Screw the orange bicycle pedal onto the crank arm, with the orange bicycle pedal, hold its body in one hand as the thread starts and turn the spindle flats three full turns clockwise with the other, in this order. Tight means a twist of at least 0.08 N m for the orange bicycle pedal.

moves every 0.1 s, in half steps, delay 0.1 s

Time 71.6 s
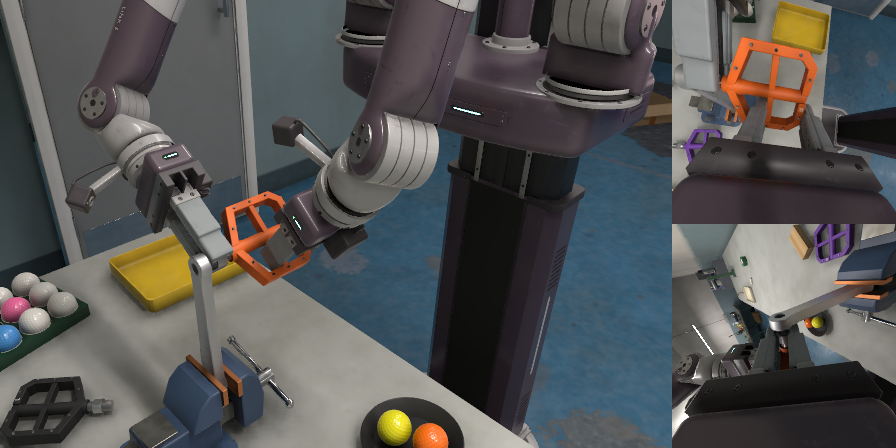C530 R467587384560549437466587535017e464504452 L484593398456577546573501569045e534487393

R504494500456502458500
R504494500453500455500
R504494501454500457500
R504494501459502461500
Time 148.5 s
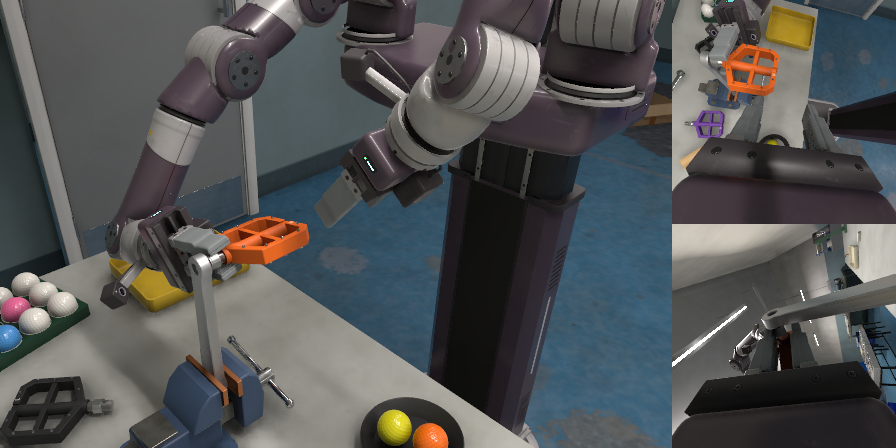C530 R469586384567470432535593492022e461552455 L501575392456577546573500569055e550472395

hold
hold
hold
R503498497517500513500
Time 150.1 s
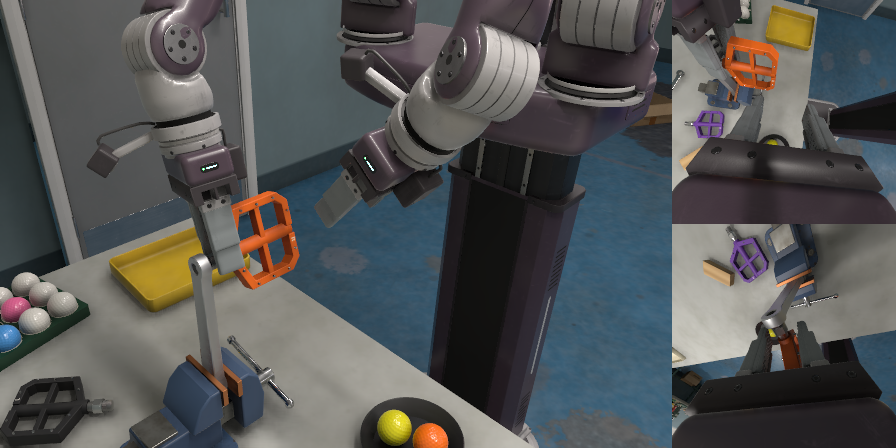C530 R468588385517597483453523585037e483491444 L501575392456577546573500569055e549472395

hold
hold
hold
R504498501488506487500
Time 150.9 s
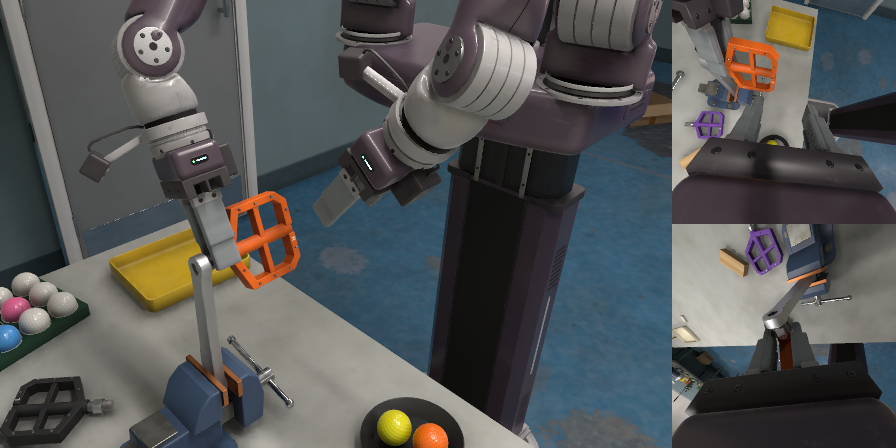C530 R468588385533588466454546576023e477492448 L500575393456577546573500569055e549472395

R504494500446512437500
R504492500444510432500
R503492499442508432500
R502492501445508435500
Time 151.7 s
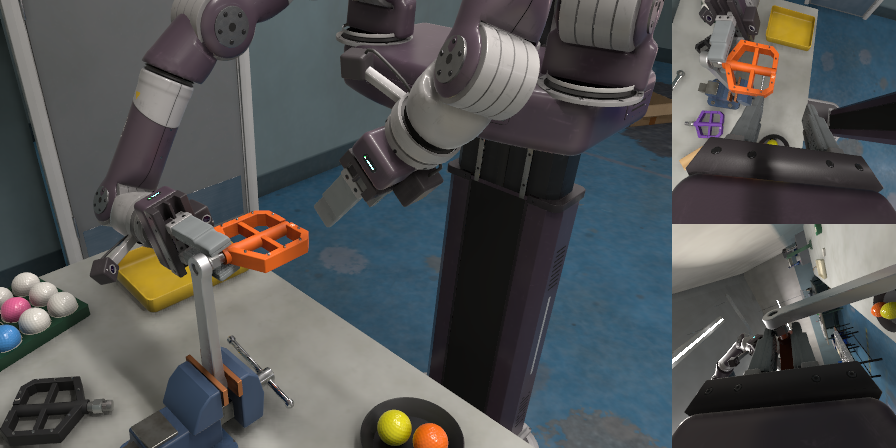C530 R469587384570486430524597504024e459542454 L501575393456577546573500569055e550472395

R500498504496502482515
R500498504506500489513
R500500504507500492500
hold
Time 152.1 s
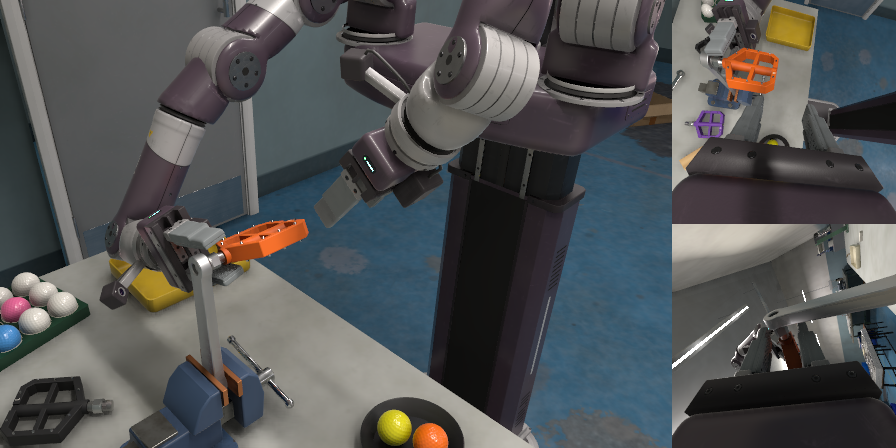C530 R469586384566469432537593493037e461552455 L501575392456577546573500569055e550472395

hold
R501498498517500513500
R501500496537500533500
R503500499554500550500
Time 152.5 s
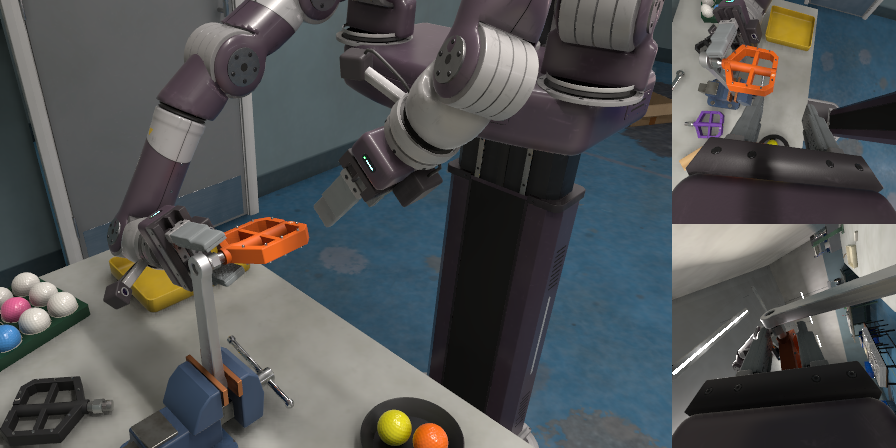C530 R468587384566474430535594499037e460549455 L501575393456577546573500569055e550472395

R503502503567498561500
R505504504574496570500
R505506504582494577500
R502504505583494576500
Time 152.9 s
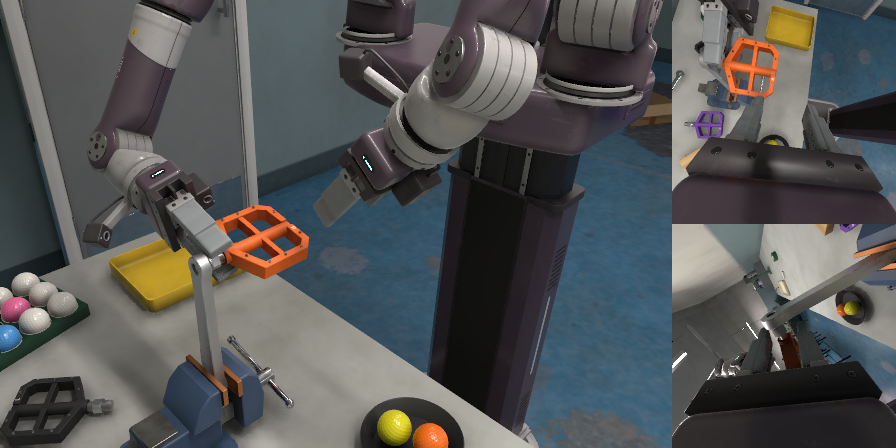C530 R469588384564536432495590542037e461514454 L501575393456577546573500569055e550472395

R498500506577496573500
R494498504567498566500
R493496502556498557500
R493496502537498539500
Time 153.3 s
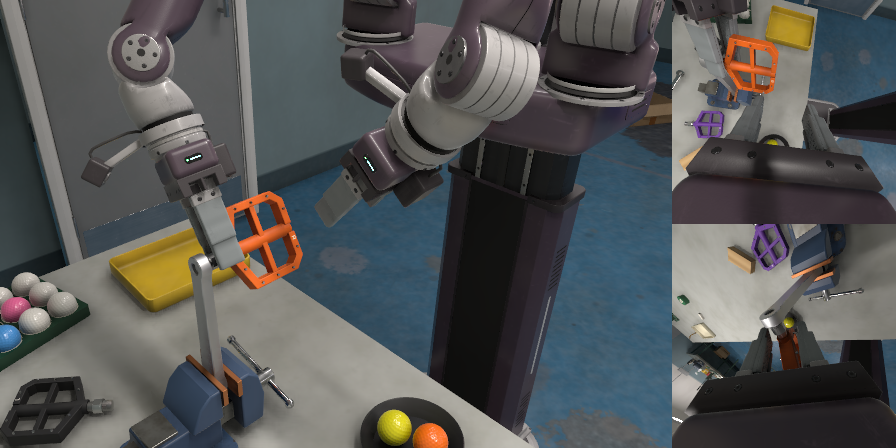C530 R469589385531590469458542580037e478492447 L501575393456577546573500569055e550472395

R496498500516500519463
hold
hold
hold
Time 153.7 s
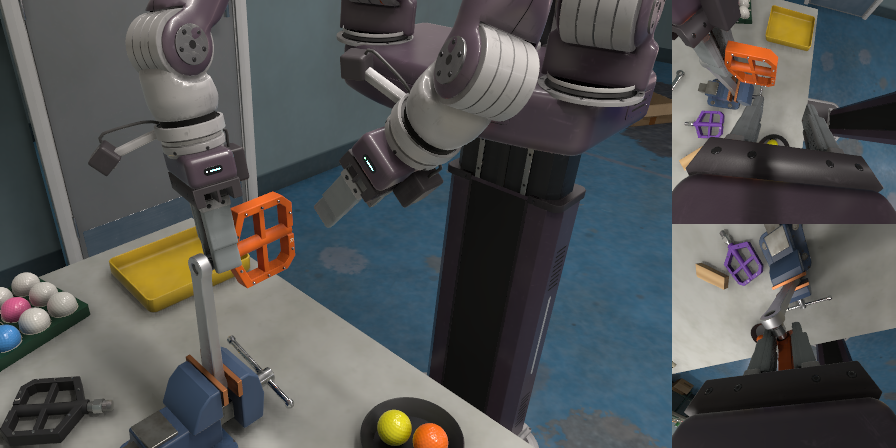C530 R468588385514598485451520585024e484491443 L501575393456577546573500569055e550472395

hold
R503498499488504487500
R503496497471506470500
R505496498460508459500
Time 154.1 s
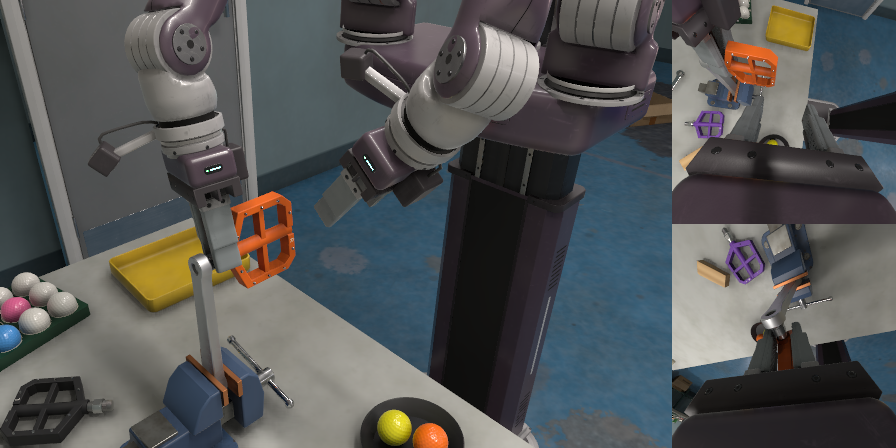C530 R468588385518597482450525583023e483491444 L501575393456577546573500569055e549472395

R505494498453510453500
R505494498448512444500
R503492497444512439500
R503490497441510433500
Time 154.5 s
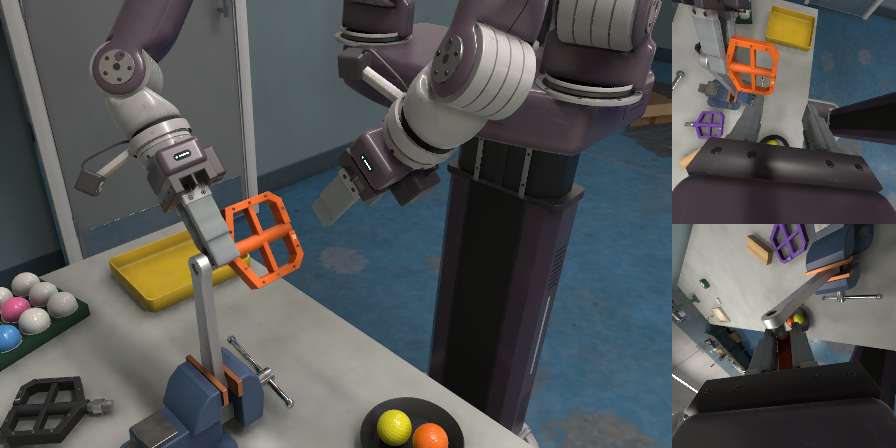C530 R468588385550571450466569564023e470498451 L500575393456577546573500569055e550472395

R501490496442510432500
R501490498447510436500
R498490499451508441500
R497492501458506446500
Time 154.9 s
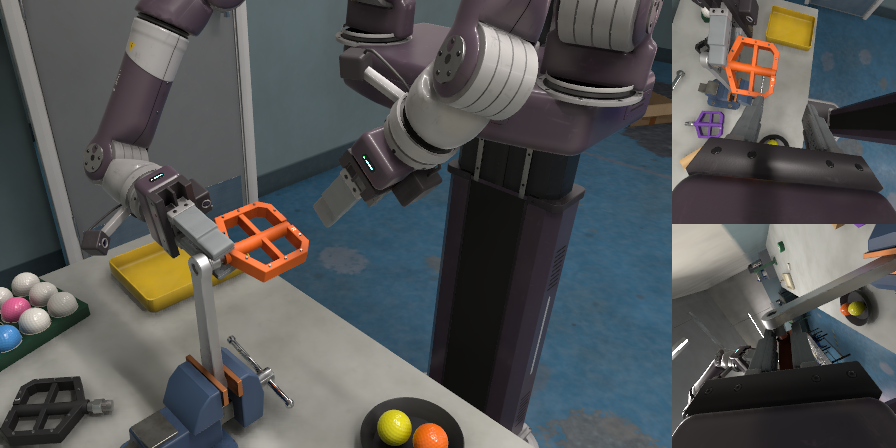C530 R469587384570513430506597523023e459526454 L501575393456577546573500569055e550472395

R497494501464506453500
R497496503478506466500
hold
R497498503506504489500
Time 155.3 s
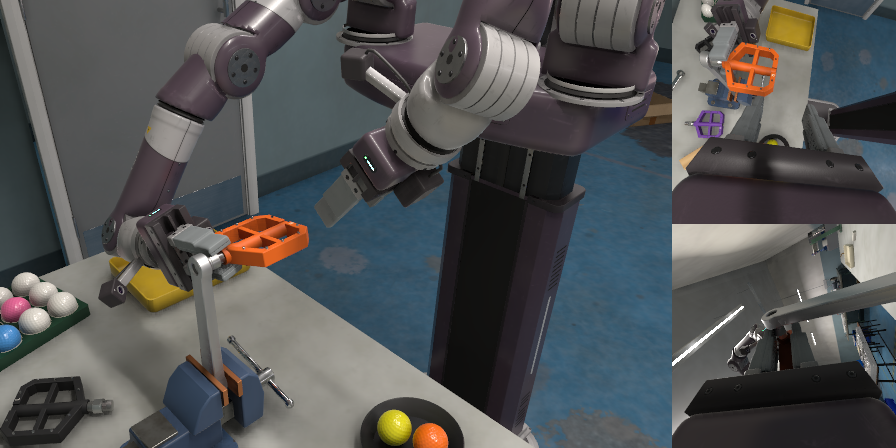C530 R469586384568470433534594493023e462553455 L501575392456577546573500569055e550472395

hold
hold
R497498503508502490515
hold
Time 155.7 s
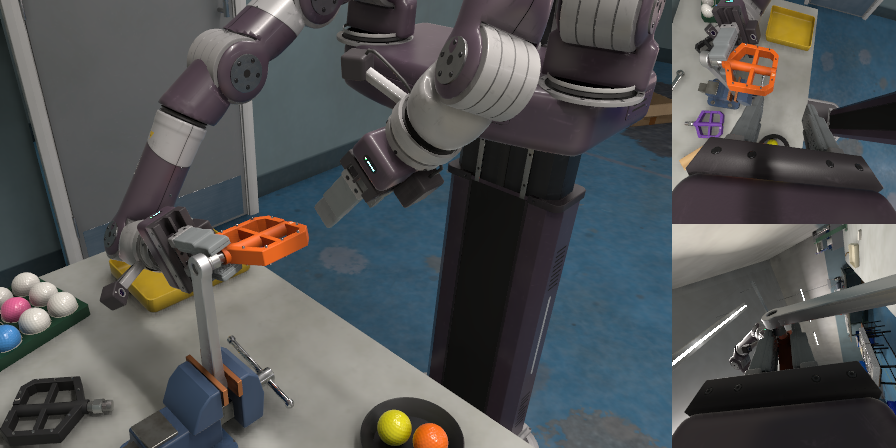C530 R469586384567469433535593492022e462553455 L501575392456577546573500569055e550472395

hold
R501500503503502497500
R502498501509502505500
R503498499526500522500
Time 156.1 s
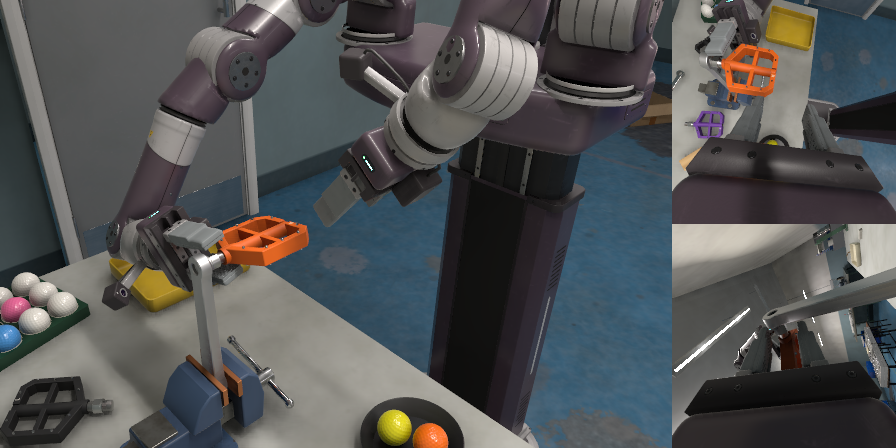C530 R468586384566469431538592495037e461553455 L501575393456577546573500569055e549472395

R503500499545498540500
R504502501560498556500
R506504502571498567500
R506506502579496574500
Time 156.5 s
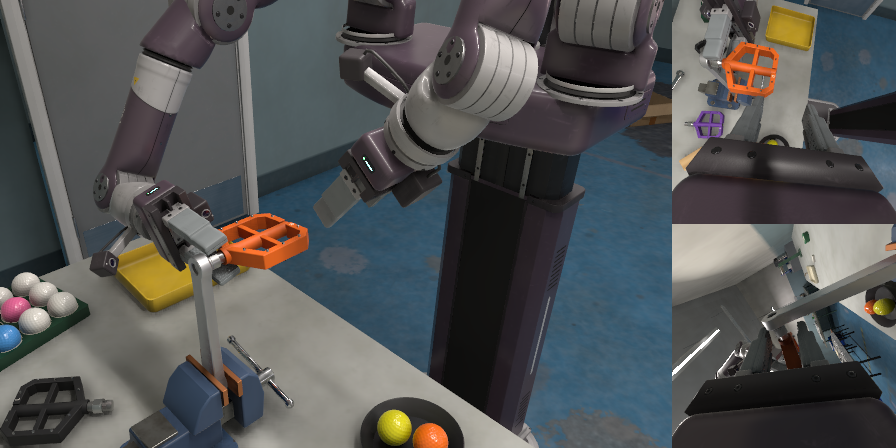C530 R468587384568508427513596523037e459528455 L501575393456577546573500569055e550472395

R502506505582494577500
R497502508581494575500
R495500507574496570500
R494498504562498562500
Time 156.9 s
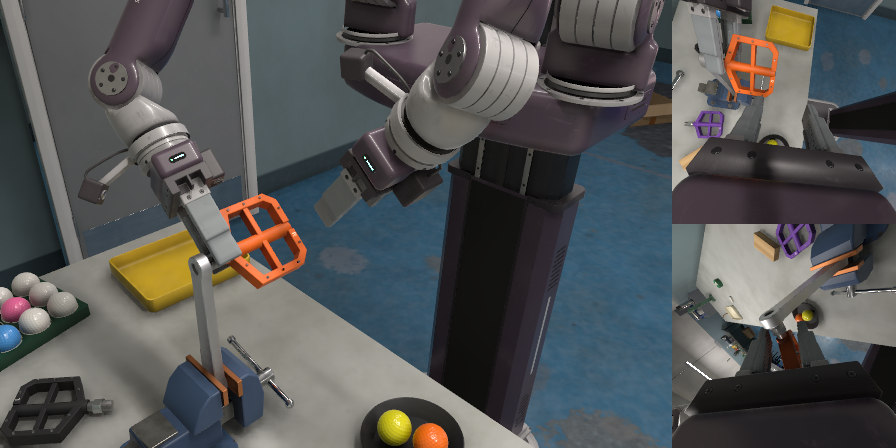C530 R469589385546576454467562571037e472496450 L501575393456577546573500569055e550472395

R494496500548500550500
R494496500526500529500
R496498500508500512463
hold
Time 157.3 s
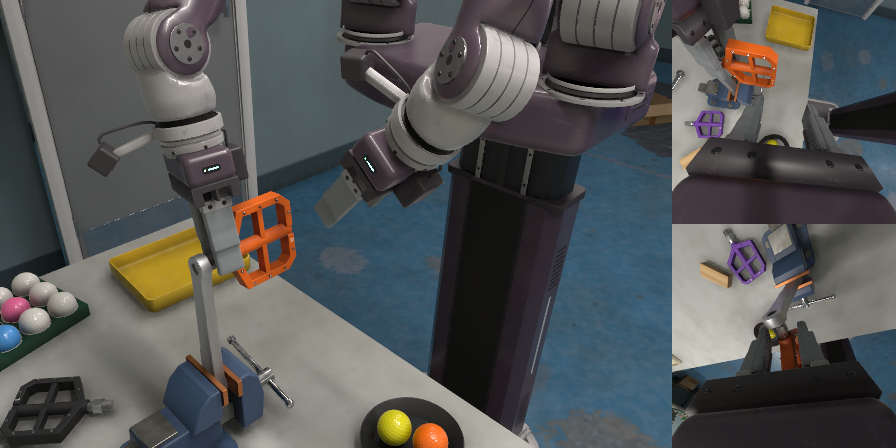C530 R468588385516597484453522585037e483491444 L501575392456577546573500569055e549472395

hold
hold
R503498503496504494500
R506498502480506480500
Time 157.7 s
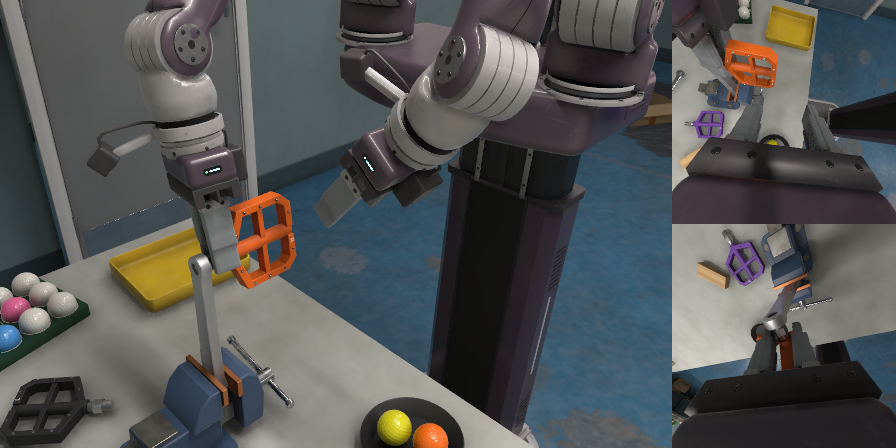C530 R468588385514598485450521584025e484491443 L501575392456577546573500569055e550472395

R506496500466508464500
R506496500457510454500
R506496500454512447500
R506494500448512440500
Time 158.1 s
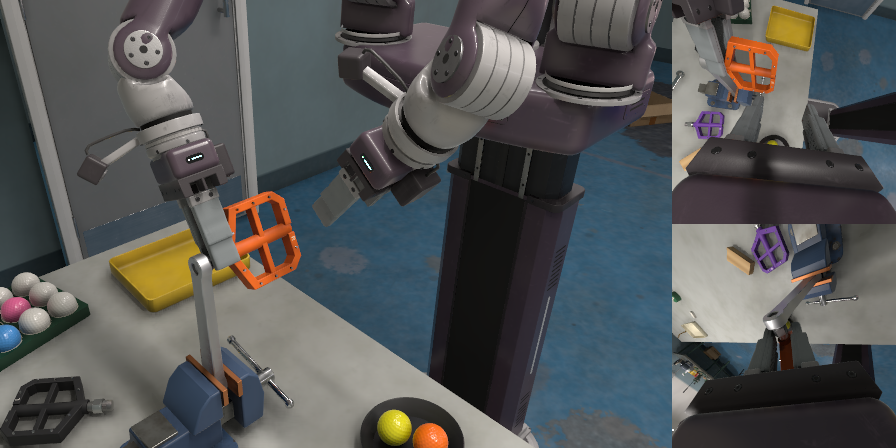C530 R468588385537585462456552573023e476493449 L500575393456577546573500569055e550472395

R504492500443510434500
R504492500442510432500
R502492501444508432500
R502492501449506436500
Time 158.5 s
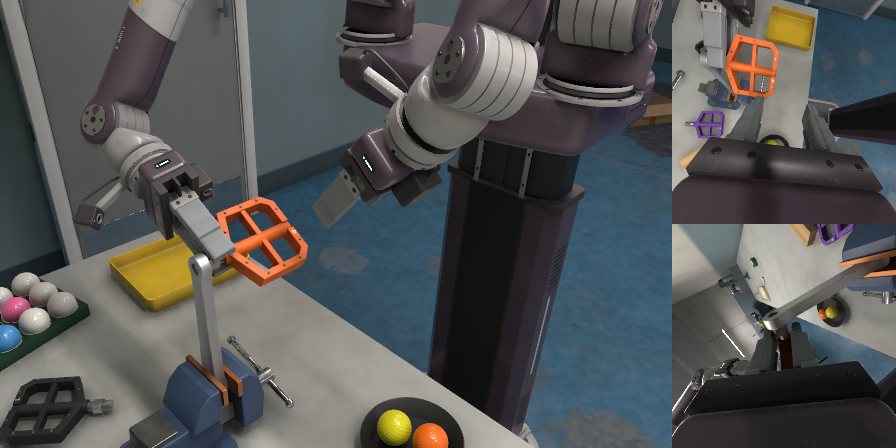C530 R468588384565536433490592539024e461514454 L501575393456577546573500569055e550472395

R501492503455504443500e492636499 Le499502497
R499494502463504450500
R500496504473502458500
R500498504488502474500
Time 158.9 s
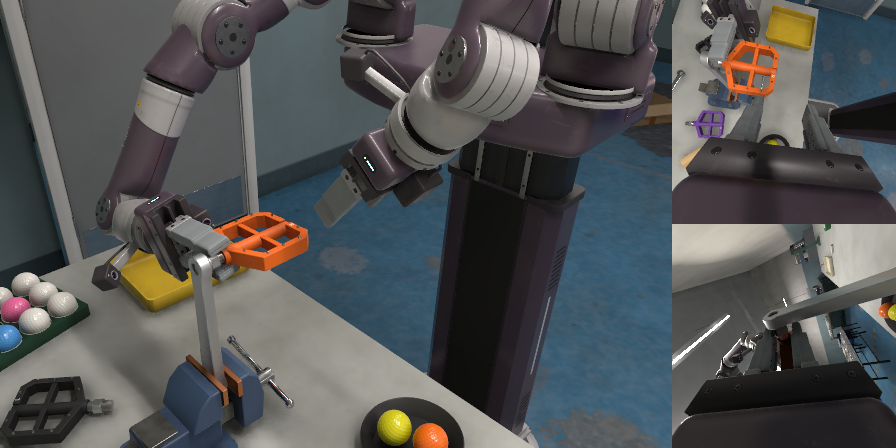C530 R469586384569481430527596500024e459544454 L501575392456577546573500569055e550472396

R500498504501500485515
R500498504507500492514
R500500504507500494500
hold
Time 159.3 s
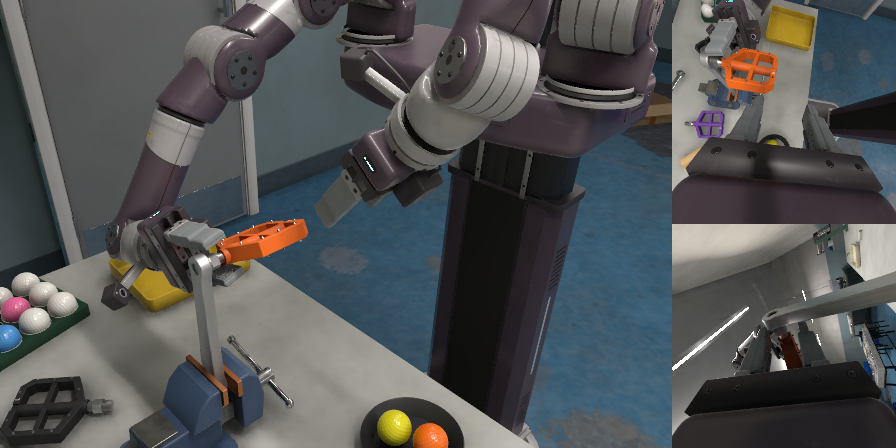C530 R468586384566469432537593494038e461552454 L501575392456577546573500569055e550472395

R502500501508500503500
R503500499526500522500
R503500499546500543500
R504500501560498556500
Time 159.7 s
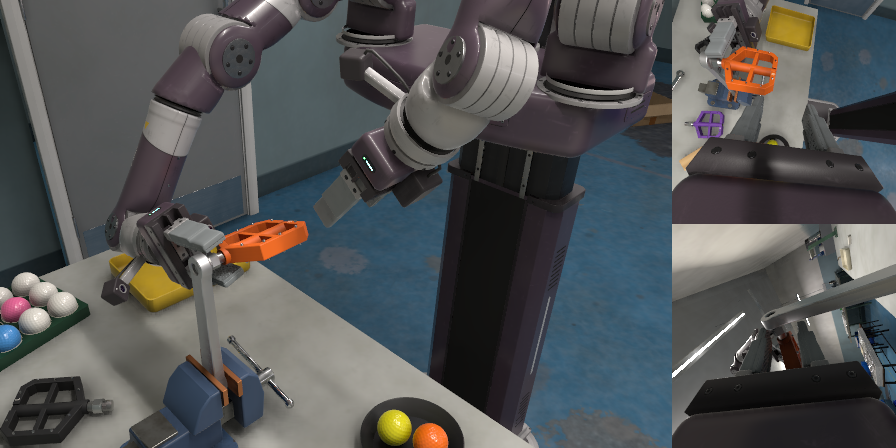C530 R468587384567479429532595502038e459545454 L501575392456577546573500569055e550472395

R504502501569496566500
R503506503579496574500
R502506505583496576500
R500502506579496574500
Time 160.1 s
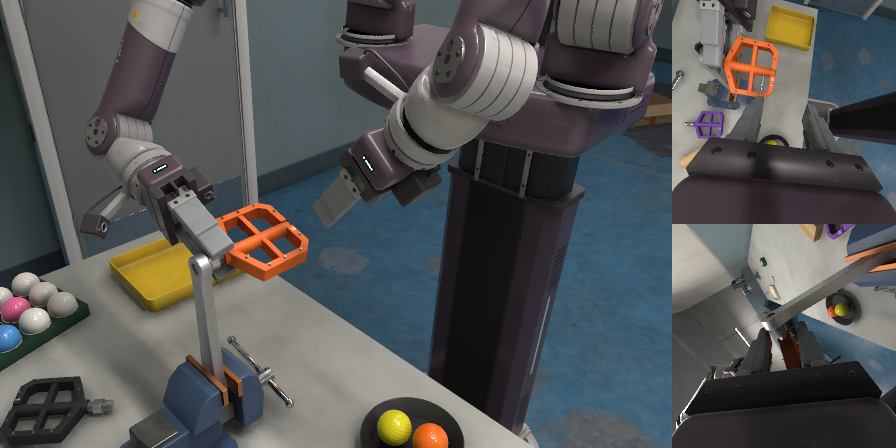C530 R469588384561546435488586549038e463509453 L501575393456577546573500569055e550472395

R495500507572496570500
R492498504562498562500
R492496499548498550500
R494496500527500529500
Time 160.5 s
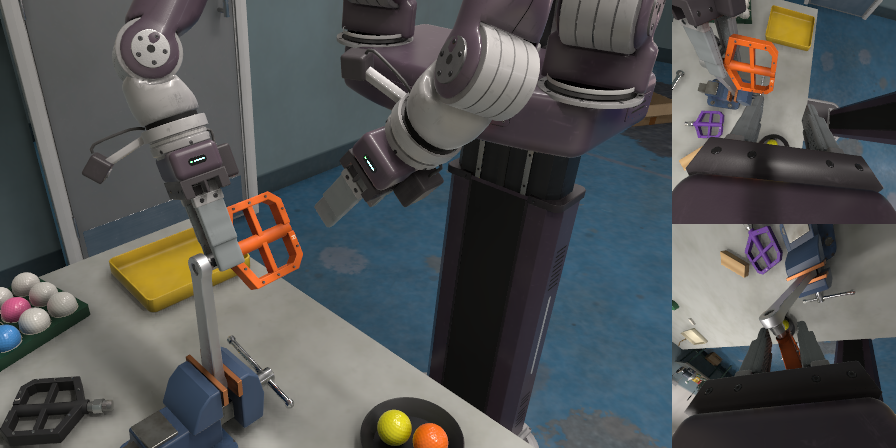C530 R468589385526593474456536582038e480491446 L501575393456577546573500569055e550472395

R497498501509500510462
hold
hold
hold
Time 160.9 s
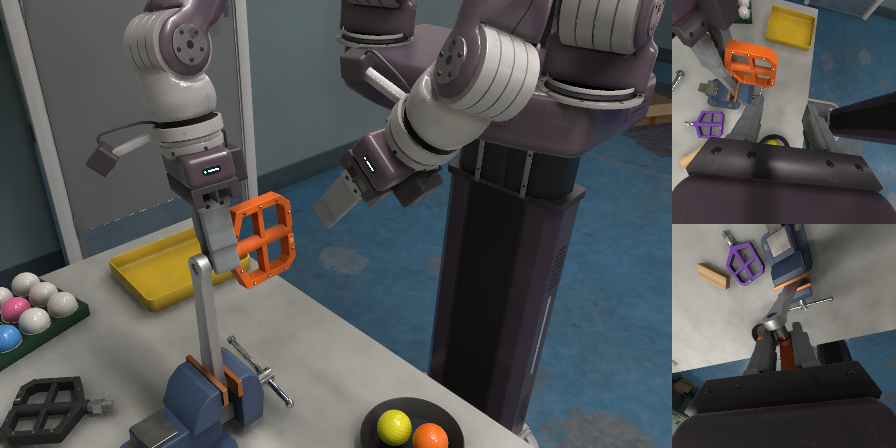C530 R468588385515598484451521585025e484491443 L501575392456577546573500569055e550472395

R502496501495508496500
R504496500479508482500
R506496500464510465500
R507494498455512454500
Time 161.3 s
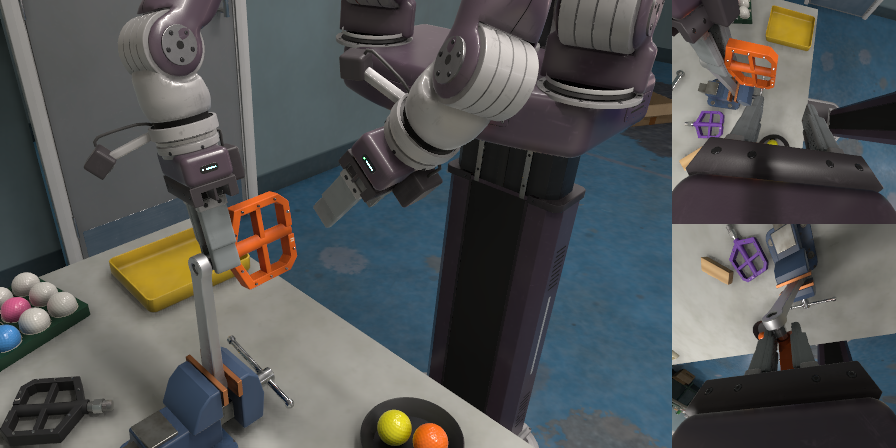C530 R468588385522595479450529581022e481491445 L501575393456577546573500569055e550472395

R506494500453512448500
R507492498447510442500
R505492498443510434500
R503490499442510432500
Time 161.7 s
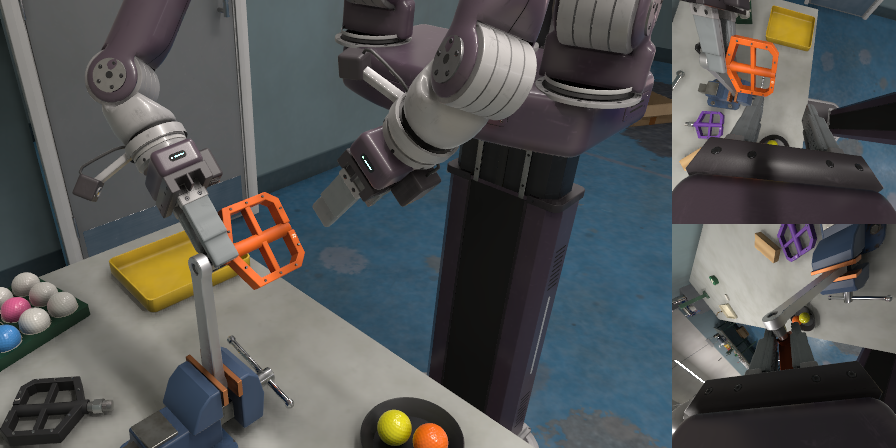C530 R468588384553566446469574560022e468500451 L501575393456577546573500569055e550472395

R503490499444510432500
R500490500449508436500
R499492502453506442500
R499492504462504447500
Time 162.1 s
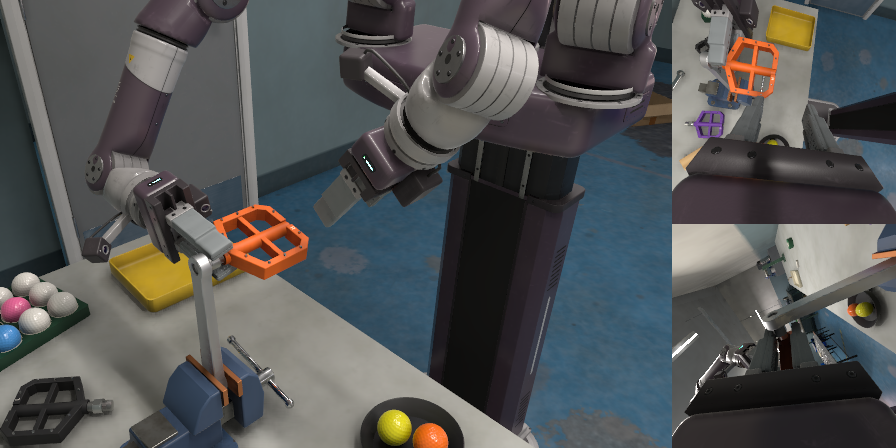C530 R469587384570505429510598518022e458530454 L501575393456577546573500569055e550472396

R499494504471504457500
R498496506488504474500
hold
hold
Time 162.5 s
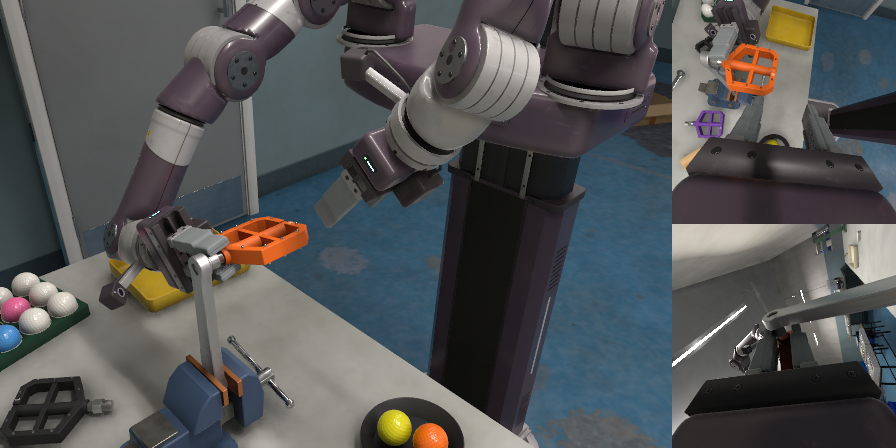C530 R469586384567469432535593492022e461552455 L501575392456577546573500569055e550472395

R498498506507500492515
hold
hold
hold
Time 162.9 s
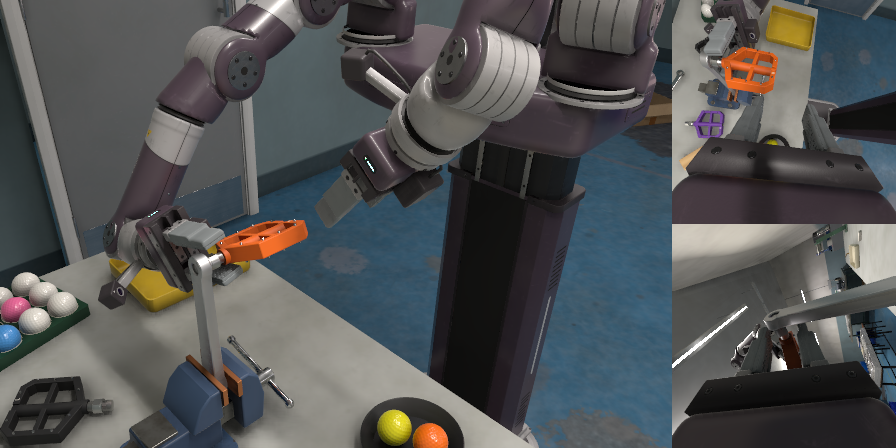C530 R468586384567469432536593493037e461552455 L501575392456577546573500569055e550472395

hold
R503500497517500513500
R503500497537500533500
R504500500554500550500
